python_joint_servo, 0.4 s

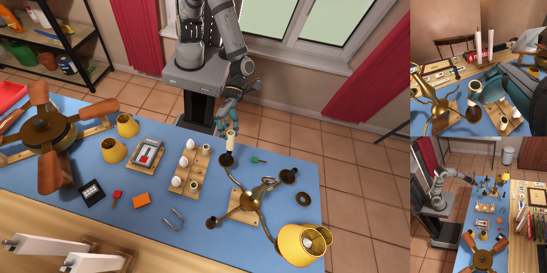R joints -28 18 22 122 83 -47 10, 467 275 1020, 55 50 -67, 67 -75 0, 12, tips 13 22 104, 13 56 105, 6 38 53. Torso joints 586. Base. Camera 818 262 1511, -54 -10 -83, -28 96 6
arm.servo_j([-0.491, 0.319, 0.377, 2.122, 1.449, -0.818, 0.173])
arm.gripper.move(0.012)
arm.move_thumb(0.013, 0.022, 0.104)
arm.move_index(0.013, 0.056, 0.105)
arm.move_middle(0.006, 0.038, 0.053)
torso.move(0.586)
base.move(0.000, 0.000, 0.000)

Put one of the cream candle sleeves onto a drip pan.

arm.servo_j([-0.495, 0.338, 0.373, 2.125, 1.422, -0.823, 0.206])
arm.gripper.move(0.000)
arm.move_thumb(0.014, 0.035, 0.101)
arm.move_index(0.015, 0.043, 0.101)
arm.move_middle(0.006, 0.037, 0.053)
